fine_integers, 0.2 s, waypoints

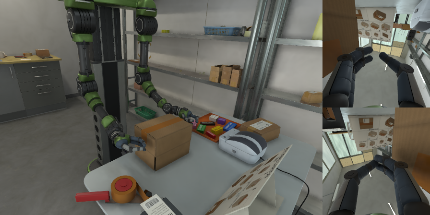R 585 -205 161, 93 36 0, -36 93 0, 0, tips 0 -4 144, 12 4 146, -12 6 146. L 580 197 166, 93 -36 0, 36 93 2, 14, tips 0 16 146, 12 -16 147, -12 -15 147. Base. Camera 1148 -640 666, -66 64 -39, 68 73 4
58511,-20453,16140,-2877,15489,2873,0,0,-374,14420,1151,398,14614,-1151,558,14564,58037,19729,16595,3007,15495,-2742,1409,0,1552,14586,1151,-1633,14692,-1152,-1499,14722,0,0,0

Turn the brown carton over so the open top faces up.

58451,-20430,16170,-2943,15487,2945,0,0,-342,14427,1151,217,14530,-1151,581,14592,58236,19667,16232,2856,15545,-2839,320,0,952,14586,1151,-1033,14692,-1152,-799,14722,0,-17,0
